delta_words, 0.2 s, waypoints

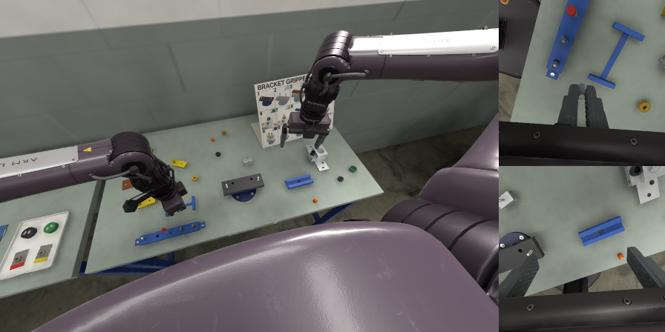R 175 445 377, 0 100 0, 100 0 -4, 110. L -234 553 194, 0 100 0, -54 0 84, 9. Base. Camera 678, 0 84 54, 100 0 0

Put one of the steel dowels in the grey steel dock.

R near 1 L right 41 up 2 away 28 cw 4 close 9 B500500500
